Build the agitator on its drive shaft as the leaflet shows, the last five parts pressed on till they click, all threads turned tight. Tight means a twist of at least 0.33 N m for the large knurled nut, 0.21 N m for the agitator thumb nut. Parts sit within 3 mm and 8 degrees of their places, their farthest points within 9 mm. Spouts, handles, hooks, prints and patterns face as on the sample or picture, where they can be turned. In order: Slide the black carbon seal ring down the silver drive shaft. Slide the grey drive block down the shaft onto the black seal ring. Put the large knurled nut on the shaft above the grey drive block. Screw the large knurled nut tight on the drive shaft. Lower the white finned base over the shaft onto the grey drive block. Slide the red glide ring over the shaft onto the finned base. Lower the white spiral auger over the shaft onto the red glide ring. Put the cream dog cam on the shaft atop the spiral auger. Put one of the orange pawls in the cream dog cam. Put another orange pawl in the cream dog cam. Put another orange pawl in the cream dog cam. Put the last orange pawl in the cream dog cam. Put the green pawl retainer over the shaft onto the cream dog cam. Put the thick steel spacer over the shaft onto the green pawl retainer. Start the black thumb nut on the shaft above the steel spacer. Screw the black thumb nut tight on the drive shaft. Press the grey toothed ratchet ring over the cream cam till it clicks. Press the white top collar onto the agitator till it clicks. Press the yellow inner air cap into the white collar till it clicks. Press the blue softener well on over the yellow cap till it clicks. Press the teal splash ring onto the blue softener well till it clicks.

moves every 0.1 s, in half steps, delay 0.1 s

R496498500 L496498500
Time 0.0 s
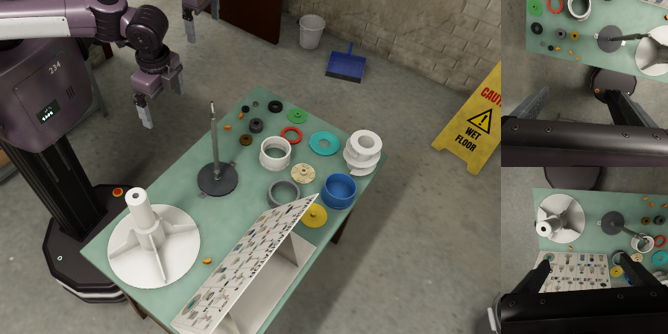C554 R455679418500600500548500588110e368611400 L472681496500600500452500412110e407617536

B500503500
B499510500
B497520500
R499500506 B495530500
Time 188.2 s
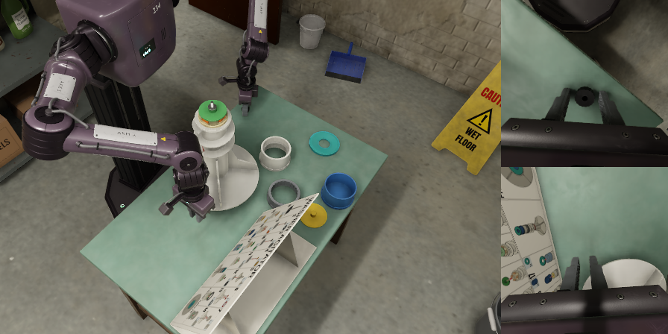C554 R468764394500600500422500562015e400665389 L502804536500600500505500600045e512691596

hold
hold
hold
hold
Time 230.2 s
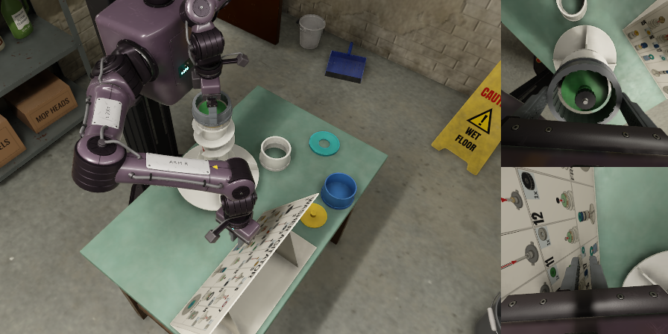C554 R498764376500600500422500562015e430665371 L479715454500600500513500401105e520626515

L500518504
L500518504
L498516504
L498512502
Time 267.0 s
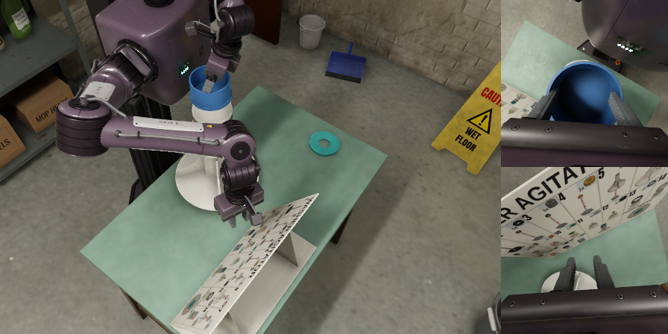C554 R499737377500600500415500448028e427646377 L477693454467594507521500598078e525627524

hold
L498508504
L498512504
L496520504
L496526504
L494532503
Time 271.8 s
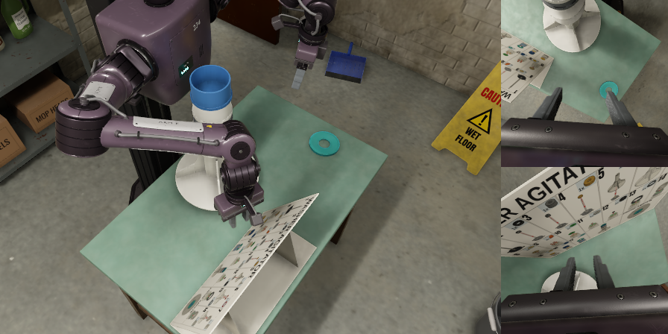C554 R499737377500600500415500448028e427647377 L542694463490600502521500598069e517617536

L556552562497500488500
L537548558497500490500
L518534544499500492500e527522537
L505520529e522520522
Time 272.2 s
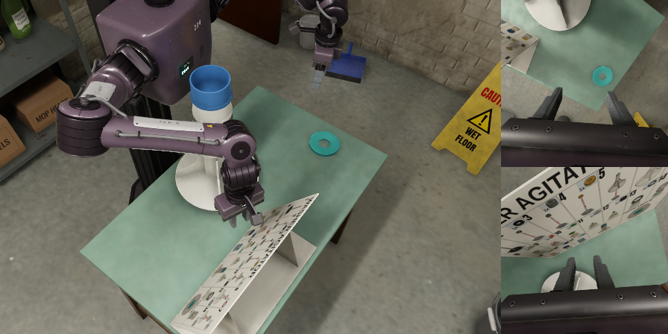C554 R499737377500600500415500448028e427647377 L553705475499600500521500598069e525623547

L501508514500500498500e511512507
hold
hold
hold
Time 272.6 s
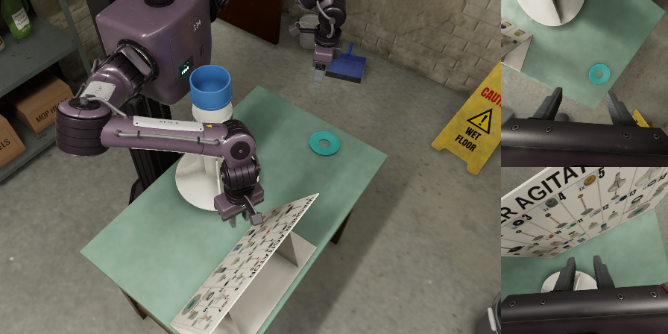C554 R499737377500600500415500448028e427647377 L554707478500600500521500598069e526624549

B499500500
B490500500
B477500500
B468501500
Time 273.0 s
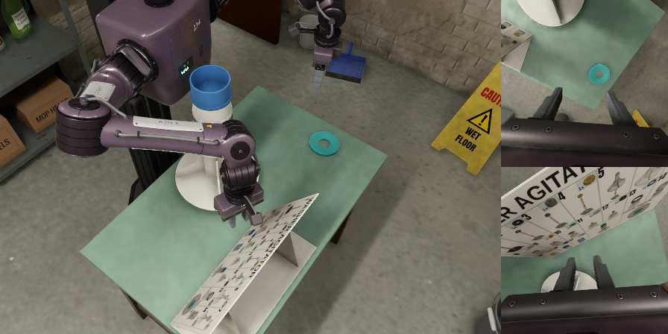C554 R497738378499600500415500448028e422647379 L553708478499600500521500598069e522624551

B471501500
B484500500
hold
hold
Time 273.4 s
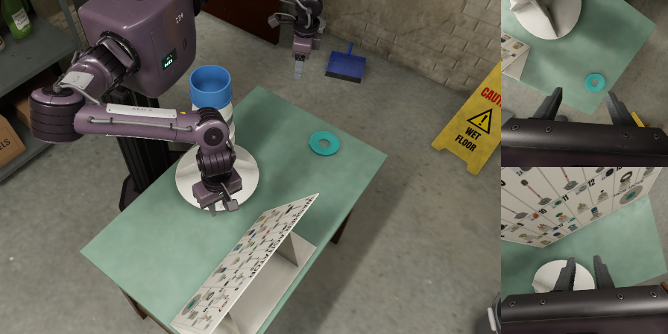C554 R485736385501600499415501448028e416647384 L540706486501600499521501598069e515624554

hold
hold
hold
hold
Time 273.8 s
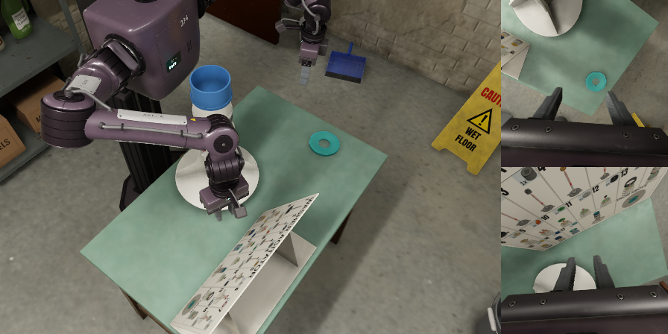C554 R489738383500600500415500448028e416647383 L544708483499600500521500598069e515624555

hold
hold
hold
L512506505500502500460
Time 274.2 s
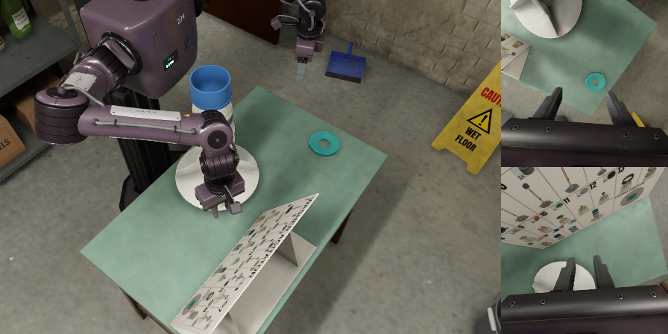C554 R488737383500600500415500448028e416647383 L543707484500600500521500598069e515624554

L519514512500504500460
L529538517500510500460
L539566516498514500500e540540498
L543594516498516500500e554560499
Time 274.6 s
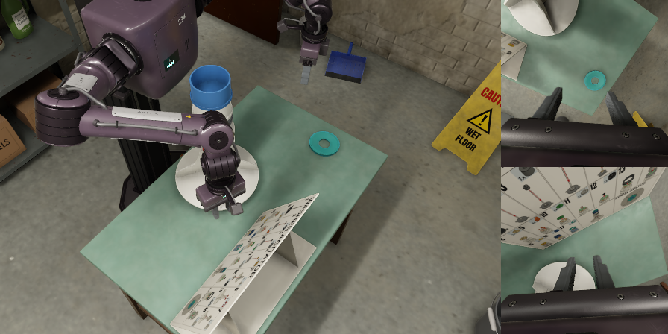C554 R488737383500600500415500448028e416647383 L548714486500600500527500596068e520629554

L543610516500518500460e557572497
L539614516500518498461e555580497
L535612515498520498500e550586499
L533612513498520498500e543584494
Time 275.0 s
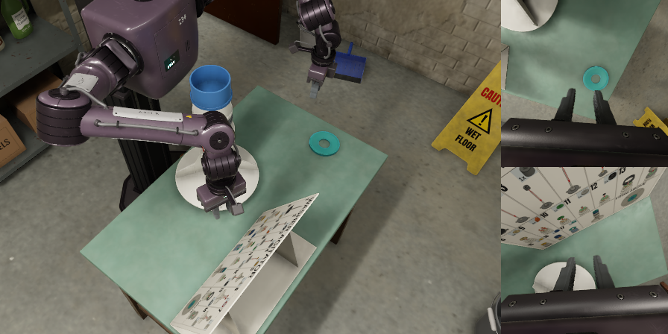C554 R488737383500600500415500448028e416647383 L558738488499600500540500592029e532646554

L531614513500518498500e537586490
L531614513500518500500e531588487
L533616513498520500500e524586484
L535616513498520498500e516578477
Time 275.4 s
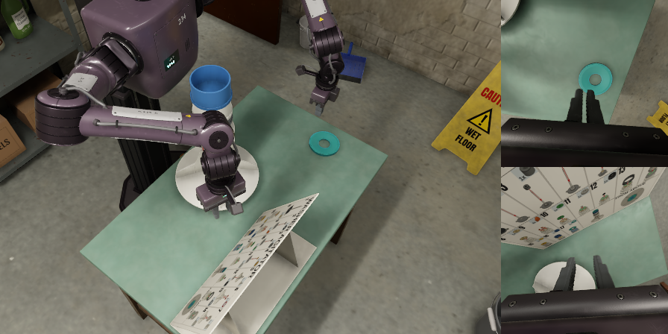C554 R488737383500600500415500448028e416647383 L566764491499600501553500585006e539665552

L537610514498518498500e511580473
L535598513498516500500e506576475
L531582511498514500500
L523556508500510498500
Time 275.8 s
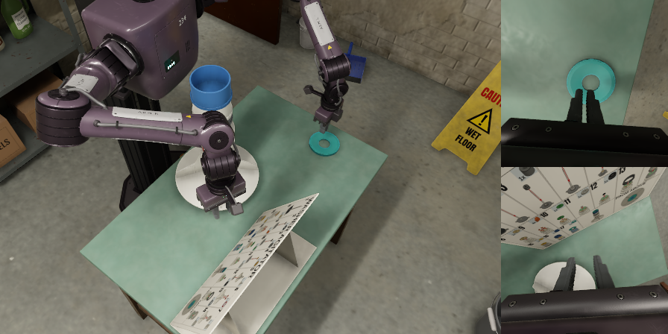C554 R488737383500600500415500448028e416647383 L574788494499600500564500577006e540680547

L514532505500508498500
L506512503
L500502502
hold
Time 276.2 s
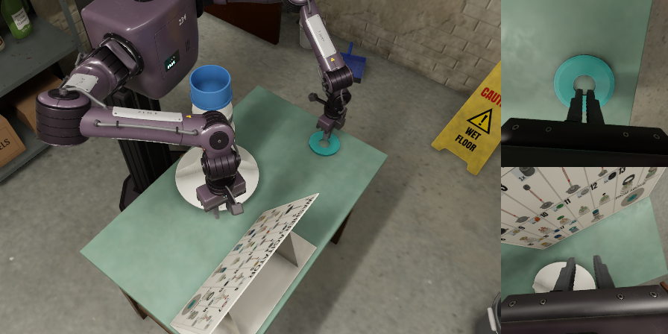C554 R488737383500600500415500448028e416647383 L577795495500600500568500574006e540683545

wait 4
L498498500
hold
hold
hold
L498510504
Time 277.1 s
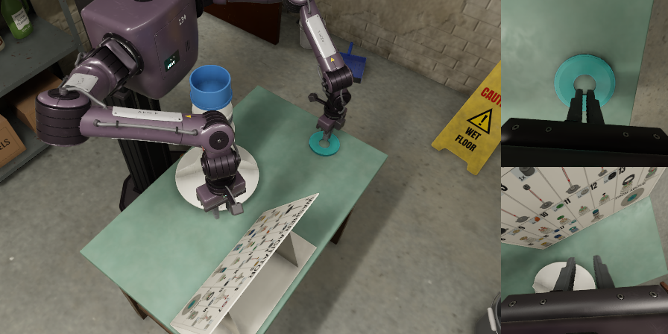C554 R488737383500600500415500448028e416647383 L577795494500600500567500574006e540683545

L496522504
L496532504
L498538502e495542487
L500532502
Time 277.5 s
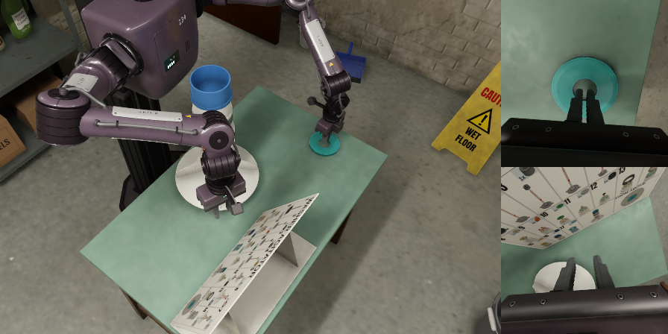C554 R488737383500600500415500448028e416647383 L576801495500600500567500574006e539688544

L498520504500500500518
L498508502
hold
hold
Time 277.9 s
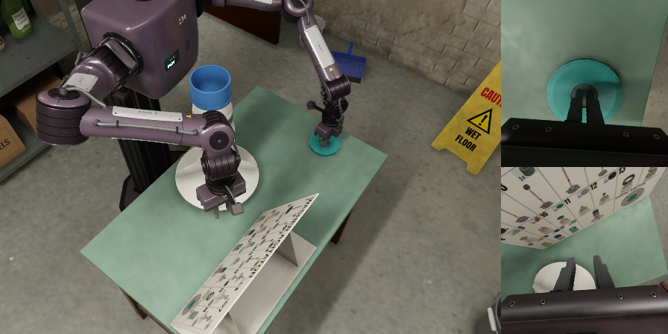C554 R488737383500600500415500448028e416647383 L576804495500600500567500574006e539691543

hold
hold
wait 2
L500496502
L500486502
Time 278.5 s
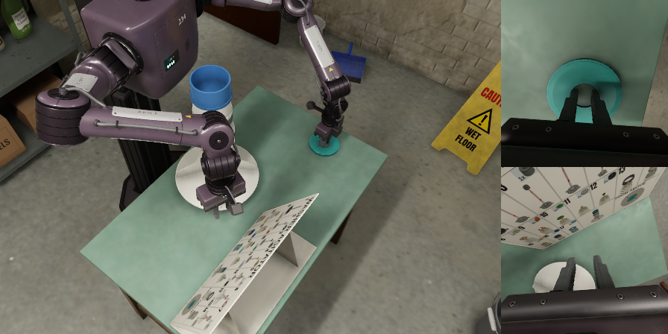C554 R488737383500600500415500448028e416647383 L576804495500600500567500574020e539691543

L498470502500502500500
L498444502500512500500
L500418500498522500500
L498396500500532500500
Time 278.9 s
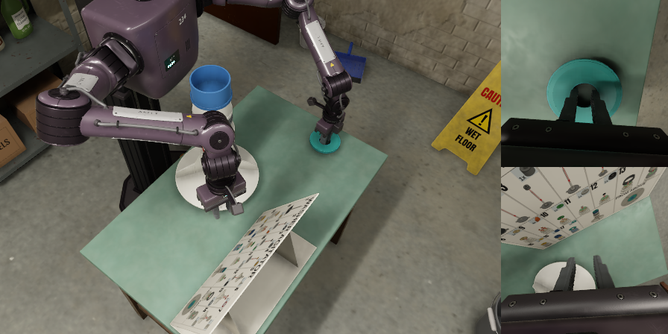C554 R488737383500600500415500448028e416647383 L577796495500600500572500569020e540683547

L498384502500538500500
L498380502500540500500
L498378502500540500500
R498498502 L498378502500540500500
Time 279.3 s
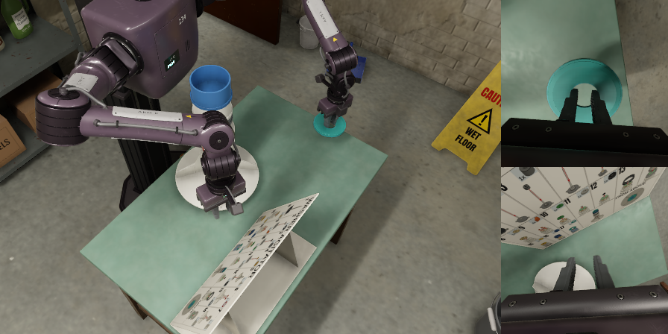C554 R488737383500600500415500448028e416647383 L576770495500600500589500546020e539667553

L496380500502540500500
L494380499502540502500e480432494
L494378499500540502500
L490378499500540500500e473432489
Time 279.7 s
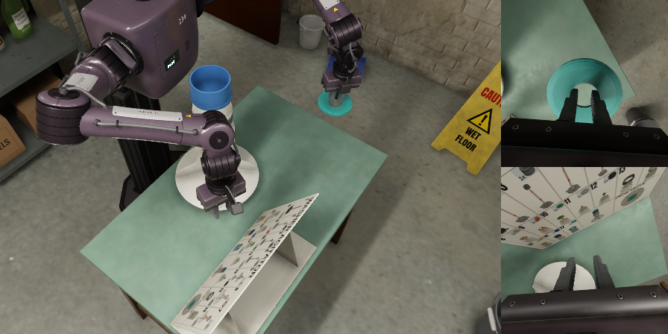C554 R488737383500600500415500448028e416647383 L576743495500600500599500516020e535652555

L488380497500540500500e466426481
L484380494500540500500e458420474
L480380494500540500500e453422469
L473384491502540500500e445426465
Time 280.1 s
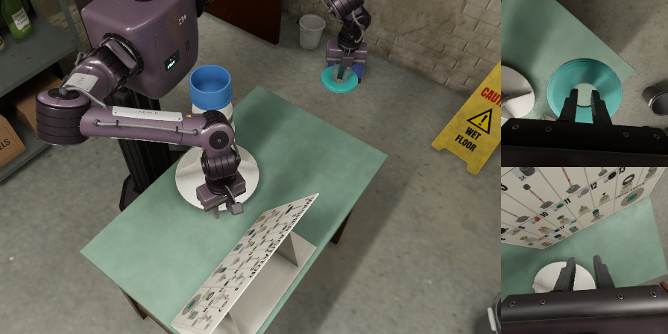C554 R488737383500600500415500448028e416647383 L573717493500600500599500485020e525635552

L465388487500540500500e441432462
L454392481500540500500e433434461
L440400476500540500500e433444463
L424416471500540500500e430450471
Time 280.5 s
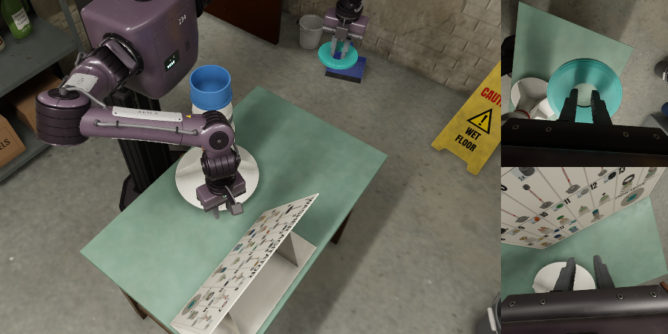C554 R488737383500600500415500448028e416647383 L565692489500600500589500455020e510620546

L411436465500540500500e432456477
L401454460500540500500e445468489
L394468458500540502500e460480494
L392482457500540502500e472486497
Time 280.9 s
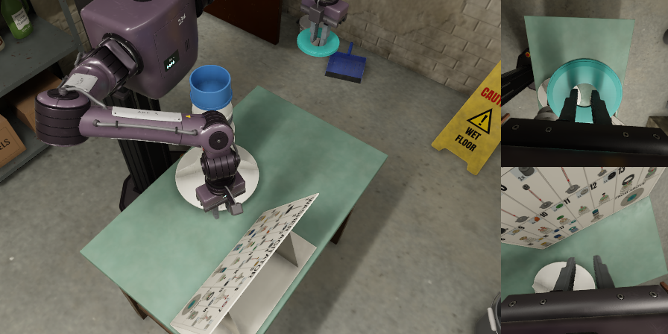C554 R488737383500600500415500448028e416647383 L544679481500600500571500430020e497612545

L390492455500540500500e480490498
L390498455500538500500
L390504455500540502500
L390510455500540502500
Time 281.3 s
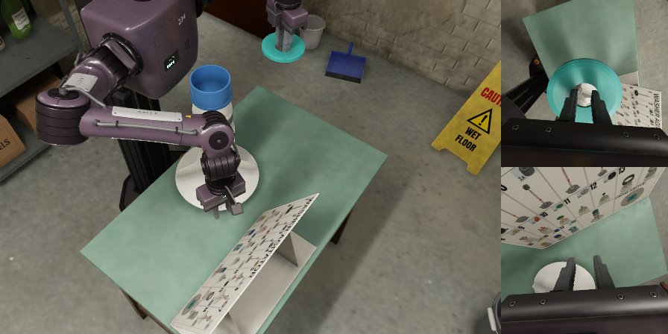C554 R488737383500600500415500448028e416647383 L520677471501600501547500412020e493610545

L390512455498540502500e506504475
L390514455498540502500
L394516456498538502500
L405514461500534500500
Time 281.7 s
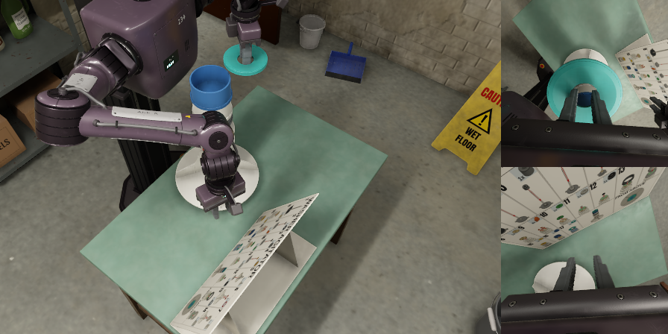C554 R488737383500600500415500448028e416647383 L495681460500600500517500401020e492611539

L421512468500528500500
L444508478498520502500
L467506489498512502500
L486502497498506502500
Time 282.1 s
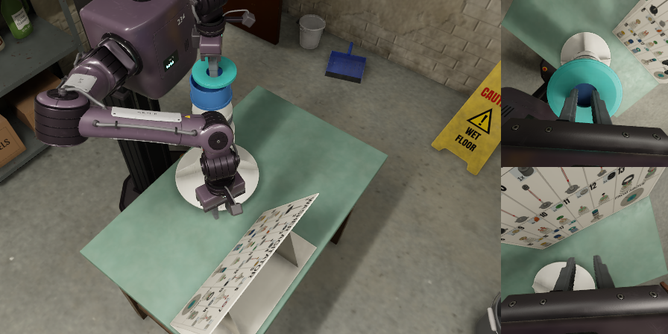C554 R487737383500600500415500448028e416647383 L480683454500600500498500400021e490611533

hold
hold
hold
L498504504
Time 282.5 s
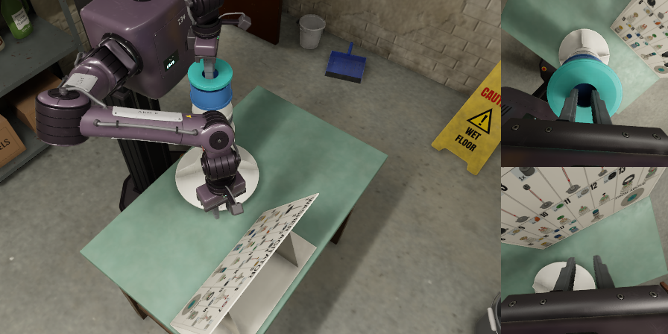C554 R488737383500600500415500448028e416647383 L479683453500600500496500400021e490611533

L496510504
L498514504
L500516504
L500514504
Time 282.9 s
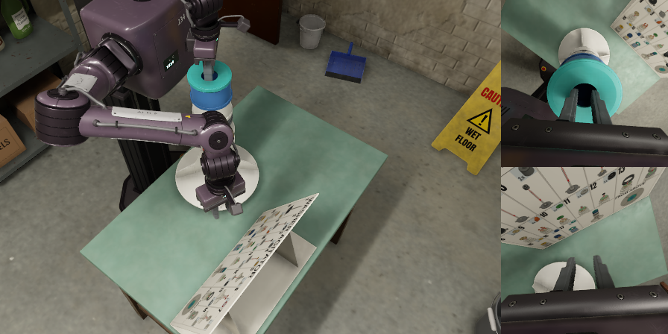C554 R488737383500600500415500448028e416647383 L478686453500600500496500400021e492612533

L500510504
hold
L500506502500500500500
L500506502
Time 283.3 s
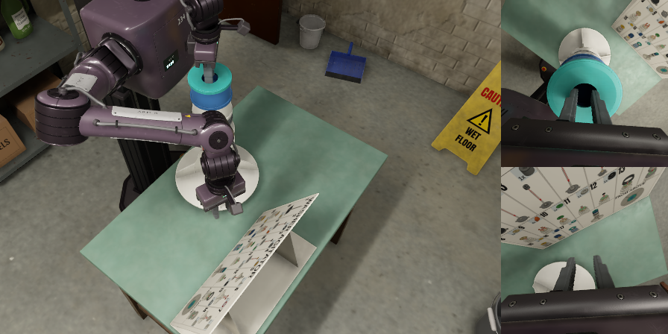C554 R488737383500600500415500448028e416647383 L478687453500600501496501400021e492612532

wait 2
L500500502
L500496502
L500490504
L498486504
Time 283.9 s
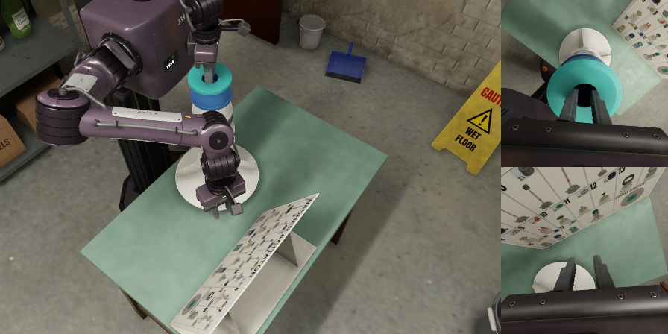C554 R488737383500600500415500448028e416647383 L479687453500600501496501400021e491612532

L498490504
hold
hold
hold
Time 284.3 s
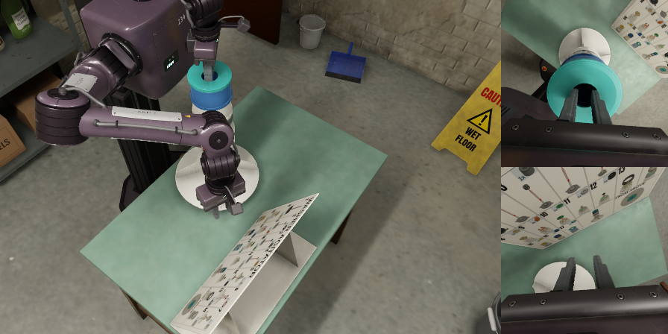C554 R488737383500600500415500448028e416647383 L478686453500600500496500400021e491611533

hold
hold
L499498506
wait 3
L500506504
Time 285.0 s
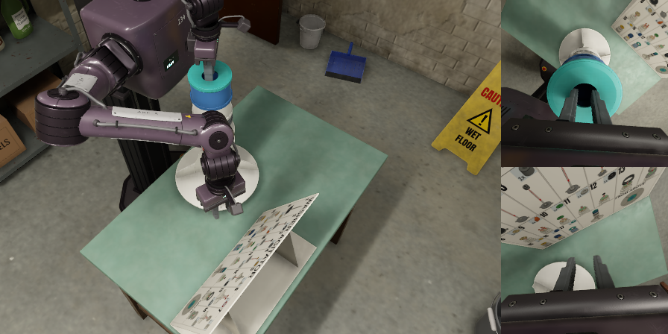C554 R488737383500600500415500448028e416647383 L479685453500600500496500400021e491611533

L500510504
L498510504
L498508502
L500504502
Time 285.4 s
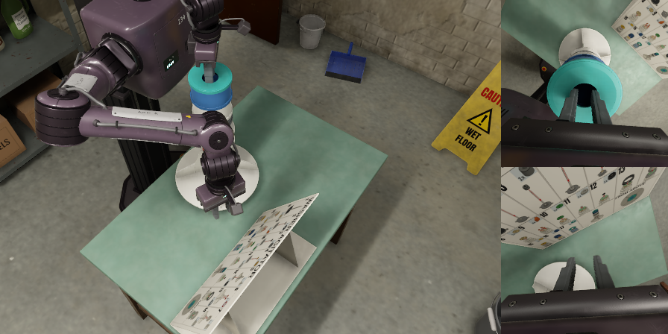C554 R488737383500600500415500448028e416647383 L479688454500600500496500400021e493612532

L500502504
hold
hold
L500506502
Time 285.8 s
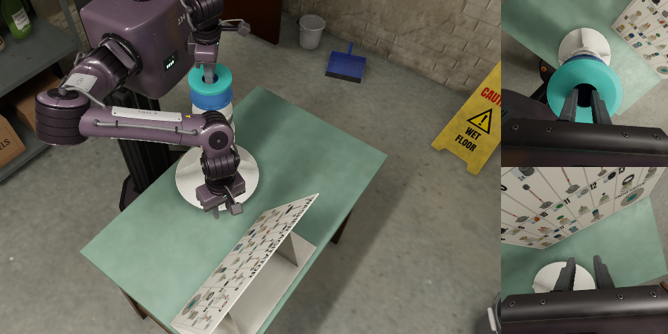C554 R488737383500600500415500448028e416647383 L479688454500600500496500400021e493612532

L500512502
L500518504
L500526504
L500532502
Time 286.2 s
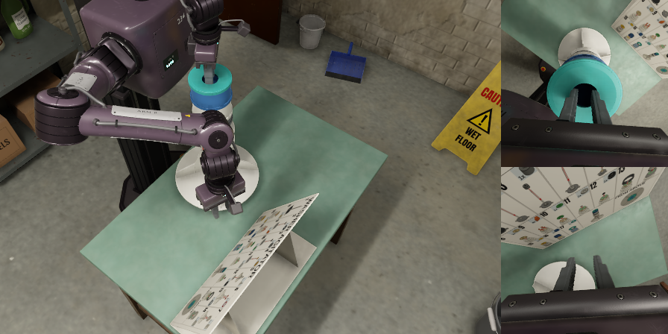C554 R487737384500600500415500448028e416646383 L478688454500600499496499400021e493612532

L500536502
L502538502
hold
hold
L500530504
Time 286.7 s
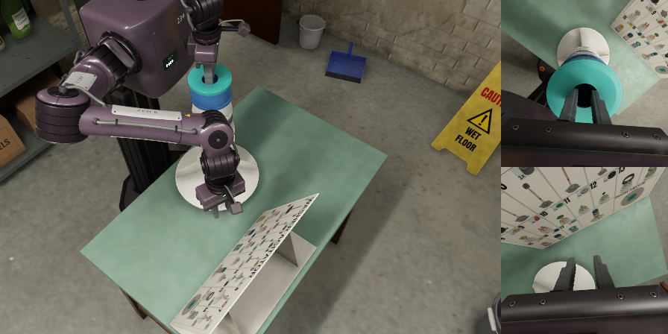C554 R488737384500600500415500448028e417647383 L478689453500600499496499400020e494613532

L500524504
L500516504
L500508504
L499504506
